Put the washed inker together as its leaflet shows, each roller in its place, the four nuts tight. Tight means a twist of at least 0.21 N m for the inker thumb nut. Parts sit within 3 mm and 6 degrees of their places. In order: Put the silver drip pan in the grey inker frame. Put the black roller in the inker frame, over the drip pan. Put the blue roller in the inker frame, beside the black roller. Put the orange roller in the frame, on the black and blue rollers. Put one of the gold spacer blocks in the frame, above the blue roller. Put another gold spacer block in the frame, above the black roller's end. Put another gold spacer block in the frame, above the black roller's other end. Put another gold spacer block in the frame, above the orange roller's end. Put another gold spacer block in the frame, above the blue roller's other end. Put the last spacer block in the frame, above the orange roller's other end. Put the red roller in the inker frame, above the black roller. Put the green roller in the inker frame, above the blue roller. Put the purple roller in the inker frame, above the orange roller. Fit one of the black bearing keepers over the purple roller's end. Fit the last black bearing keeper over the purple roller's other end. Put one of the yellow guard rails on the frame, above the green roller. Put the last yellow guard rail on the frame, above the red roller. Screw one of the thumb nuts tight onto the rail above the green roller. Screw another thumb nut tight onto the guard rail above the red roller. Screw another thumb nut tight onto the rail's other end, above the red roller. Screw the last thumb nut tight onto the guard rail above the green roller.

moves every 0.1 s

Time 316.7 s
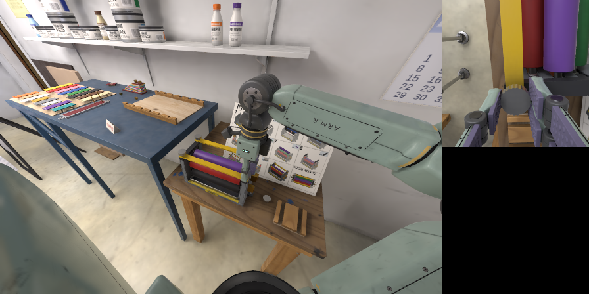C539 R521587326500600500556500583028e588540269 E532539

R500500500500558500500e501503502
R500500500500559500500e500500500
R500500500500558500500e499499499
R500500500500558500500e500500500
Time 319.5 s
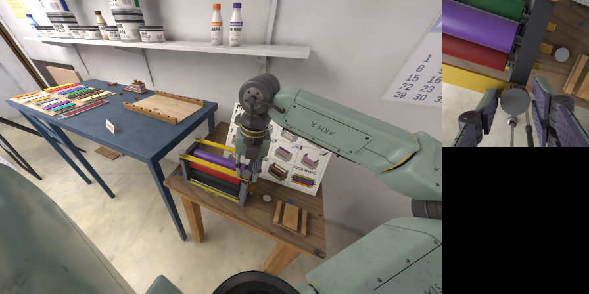C539 R520587326500600500600500498036e590549274 E532539

R500501500500442500500e500501500
R500500500500443500500e500500500
R500499500500442500500e500498499
R500500500500441500500e500500500
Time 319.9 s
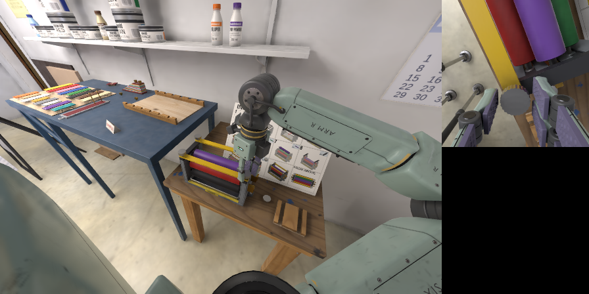C539 R520587326500600500566500575036e590549274 E532539

R500500500499443500500e500498499
R500500500499444500500e500499500
R500500500500442500500e500502502
R500500500500442500500e500502501
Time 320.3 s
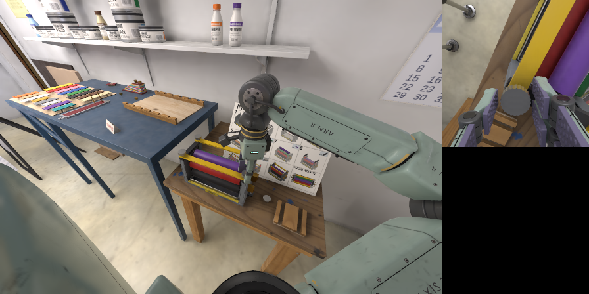C539 R520587326500600500488500599036e590549274 E532539

R499500500500441500500e500500500
R499500500500443500500e500502502
R500500500500442500500e500501501
R500500500500442500500e500496497
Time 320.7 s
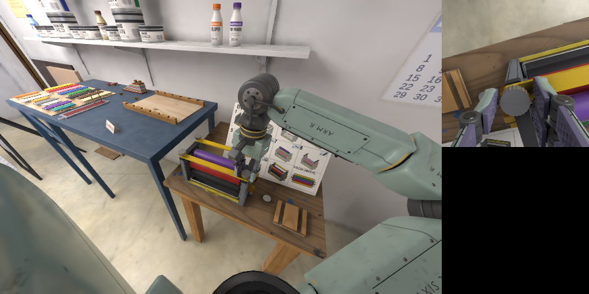C539 R520587326500600500424500565036e590550275 E532539

R500500500500442500500e499495497
R500500500500441500500e500501501
R500500500499441500500e500502502
R500500500499442500500e502512507
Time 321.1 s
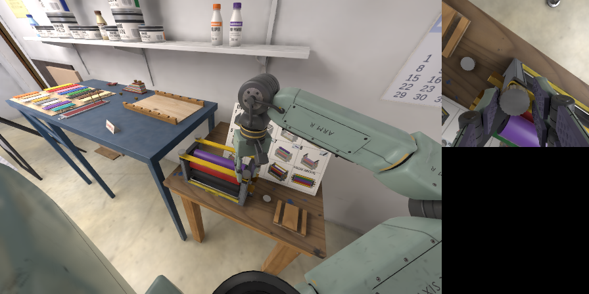C539 R520587326500600500403500474036e590549274 E532539

R500500500500447500500e501508505
R500500500500467500500e501500499
R500500500500487500500
hold
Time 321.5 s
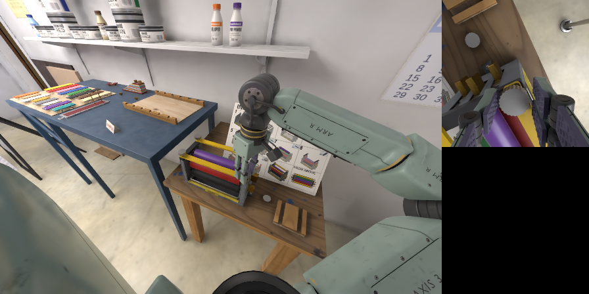C539 R520587326500600500422500438036e590551276 E532539

hold
R500500500500503500464
R500500500500510500500
R500500500500528500500e498482488
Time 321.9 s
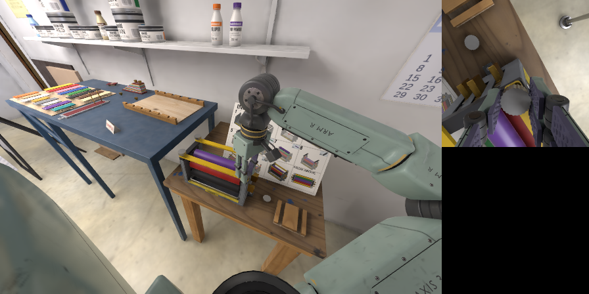C539 R520587327500600500415500447028e590551275 E532539

R499500499500547500500
R499500499500556500500
R499500500500558500500e495483490
R499500500500558500500e499498499
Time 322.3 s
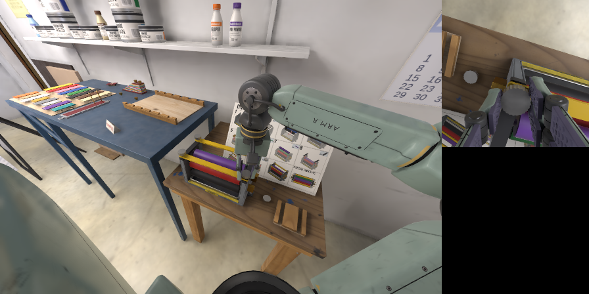C539 R520587327500600500403500525028e588540269 E532539

R499500500500559500500e500502502
R499500500500559500500e500501502
R499500500500558500500e499498500
R500500500500558500500e500499499
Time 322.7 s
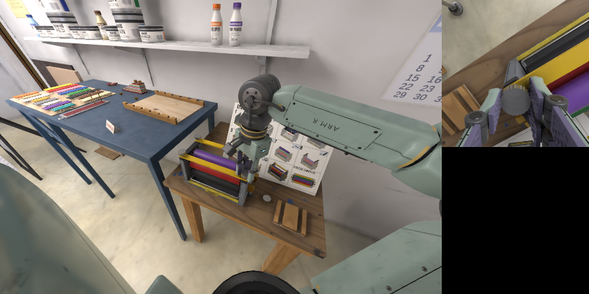C539 R520587327500600500446500584028e588541269 E532539

R500500501500559500500e500500501
R500500501500557500500e500501502
R500500501500557500500e499498500
R500500501500558500500e499499500
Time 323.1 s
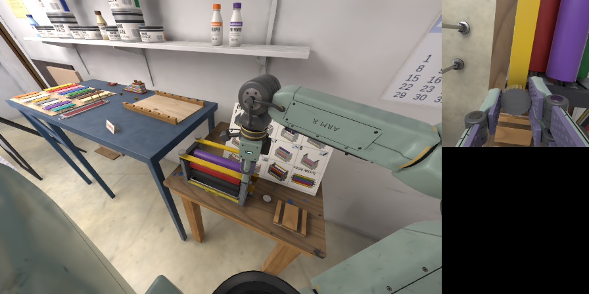C539 R520587326500600500530500596028e588540269 E532539

R500500501500558500500e501503502
R500500501500558500500e500501501
R501500501500559500500e500501500
R501500500500558500500e500500499
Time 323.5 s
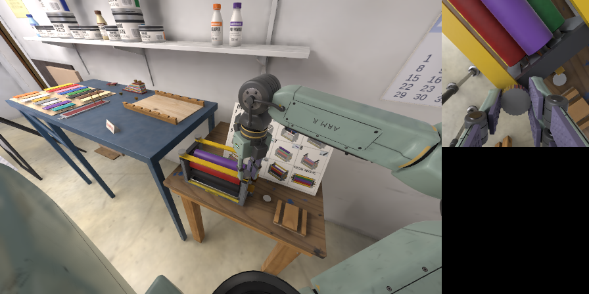C539 R521587326500600500596500530028e588540269 E532539

R501500500500558500500e500501500
R501500500500558500500e500499499
R501500500500558500500e500500500
R501500500500558500500e500499499
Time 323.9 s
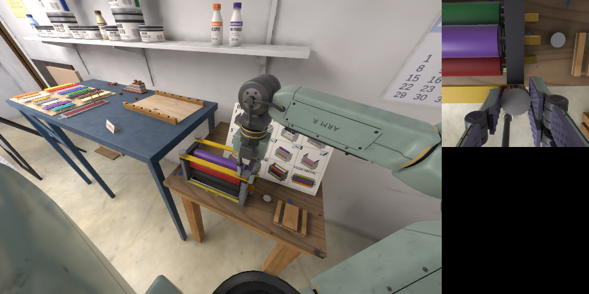C539 R520587326500600500585500447028e588540268 E532539

R501500500500558500500e500500500
R501500500500558500500e501503502
R501500500500559500500e500500500
R501500499500558500500e498496497
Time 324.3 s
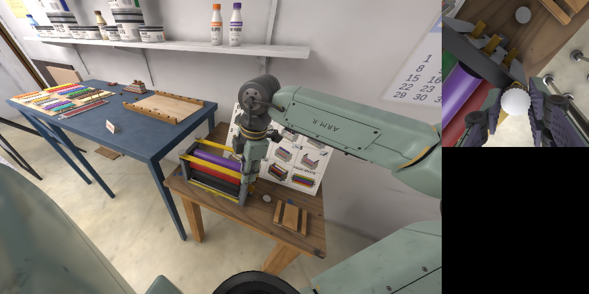C539 R520587326500600500515500401028e588540268 E532539

R501500499500554500500e496488491
R501500499500535500500
hold
hold
